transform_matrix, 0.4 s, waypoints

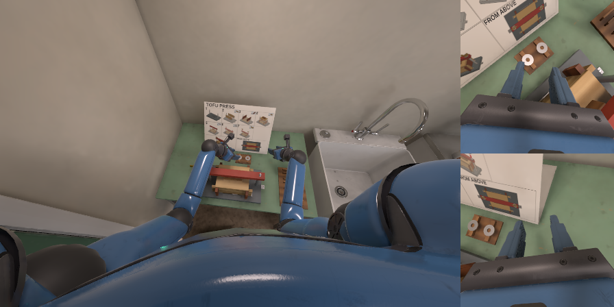R 562 -338 108, 70 11 -71, 16 -99 0, 44. L 550 -101 128, 25 -57 -78, -91 -42 1, 44. Base. Camera 99 -10 870, 53 -7 -85, -14 -99 0
right matrix: 0.698 0.164 0.697 0.562 0.118 -0.986 0.115 -0.338 0.707 0.002 -0.707 0.108; gripper: 0.044
left matrix: 0.332 -0.909 0.250 0.550 -0.709 -0.416 -0.570 -0.101 0.622 0.012 -0.783 0.128; gripper: 0.044
base: 0.000 0.000 0.000

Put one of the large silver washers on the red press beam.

right matrix: 0.697 0.165 0.697 0.562 0.118 -0.986 0.116 -0.338 0.707 0.002 -0.707 0.108
left matrix: 0.583 -0.725 0.365 0.586 -0.616 -0.688 -0.383 -0.137 0.529 -0.002 -0.849 0.041
